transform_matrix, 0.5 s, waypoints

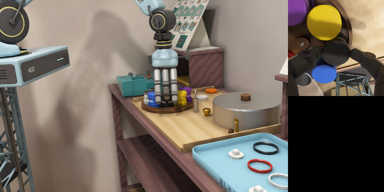R 546 272 86, 0 0 -100, 10 -99 0, 49, tips 0 -37 175, 30 96 176, 0 35 176, -30 95 176. Camera 700 -925 402, -20 95 -26, 98 18 -7
matrix: 0.995 0.101 0.000 0.546 0.101 -0.995 -0.003 0.272 0.000 0.003 -1.000 0.086; gripper: 0.049; thumb: 0.000 -0.037 0.175; index: 0.030 0.096 0.176; middle: 0.000 0.035 0.176; ring: -0.030 0.095 0.176

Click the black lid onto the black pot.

matrix: 0.995 0.103 0.000 0.546 0.103 -0.995 -0.010 0.273 -0.001 0.010 -1.000 0.094; gripper: 0.054; thumb: 0.000 -0.040 0.175; index: 0.030 0.098 0.175; middle: 0.000 0.037 0.176; ring: -0.030 0.097 0.175
